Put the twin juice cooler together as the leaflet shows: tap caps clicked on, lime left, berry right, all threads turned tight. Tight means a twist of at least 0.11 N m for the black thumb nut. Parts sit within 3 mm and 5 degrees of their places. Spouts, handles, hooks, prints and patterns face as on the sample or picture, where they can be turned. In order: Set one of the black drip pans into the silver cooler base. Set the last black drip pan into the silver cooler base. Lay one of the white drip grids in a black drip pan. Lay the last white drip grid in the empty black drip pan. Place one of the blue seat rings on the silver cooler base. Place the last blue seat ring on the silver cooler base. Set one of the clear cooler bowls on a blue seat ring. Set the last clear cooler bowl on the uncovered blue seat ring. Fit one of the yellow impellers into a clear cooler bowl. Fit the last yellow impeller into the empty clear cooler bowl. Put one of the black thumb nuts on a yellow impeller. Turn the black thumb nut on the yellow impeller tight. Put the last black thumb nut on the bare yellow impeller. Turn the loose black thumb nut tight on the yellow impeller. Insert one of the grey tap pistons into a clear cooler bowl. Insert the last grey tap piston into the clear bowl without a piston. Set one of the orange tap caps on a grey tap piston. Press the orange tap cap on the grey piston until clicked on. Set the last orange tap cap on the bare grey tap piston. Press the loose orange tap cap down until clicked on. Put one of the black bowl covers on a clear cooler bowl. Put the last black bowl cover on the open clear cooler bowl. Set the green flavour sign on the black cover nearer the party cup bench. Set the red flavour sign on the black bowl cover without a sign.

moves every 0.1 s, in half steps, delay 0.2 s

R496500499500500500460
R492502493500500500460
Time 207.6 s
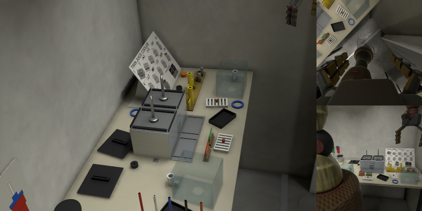C536 R637679625500600500581500558132e660560536

R481508481500500500460
R461516463501498498500
R445524443499496497500
R430532428498496499460
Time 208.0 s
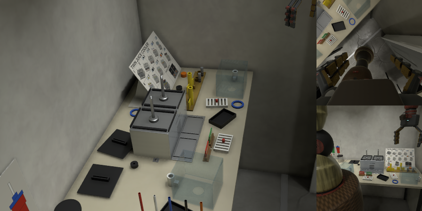C536 R634681622500600500581500558130e660560535

R421536419498494499460
R417538415498494499460
R416540415498494499460
R416540415496496499460
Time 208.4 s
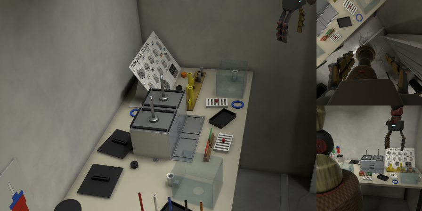C536 R619688606502600500579498561099e656560530

R416540415496496501460
R416540415497494501460
R416538415497494501460
R416540415496494501461
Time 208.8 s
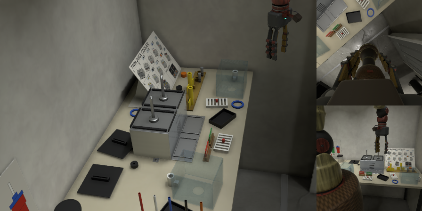C536 R601696587503600499577498564062e650561527

R416540415496496501500
R414540414496496499500
R414540414496494499500
R415540417
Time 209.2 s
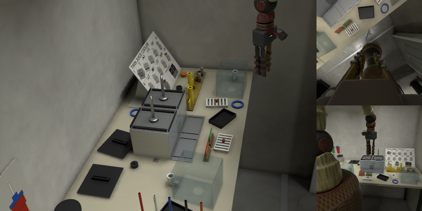C536 R584705568505600498574498567026e640563526

R415540417497496501500
R413540416497494501500
R416540415496494501500
R416540415496494501500
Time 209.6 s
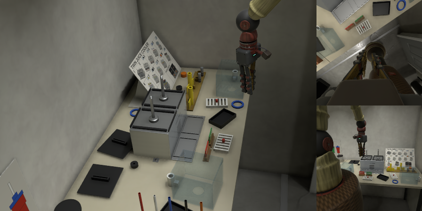C536 R566713550506600498571497570018e627568523

R416540415496496501500
R416542415496496501500
R413540416496494501500
R413540416
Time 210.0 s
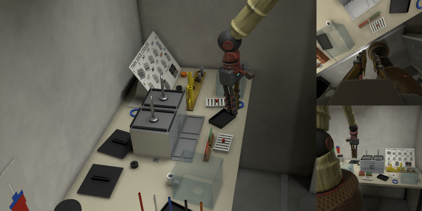C536 R548722531507600496568498573018e611576518

R413540416497496501500
R416542415496494499500
R414542414496494499500
R413542416497496501500
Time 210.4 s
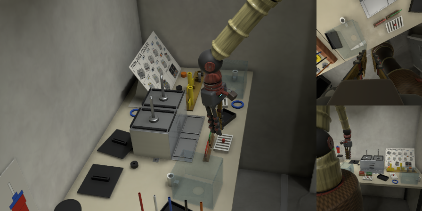C536 R530730512508600496565498576018e597586510

R413540416497496501500
R413540416496494501500
R413542416496494501500
R416542419496496501500
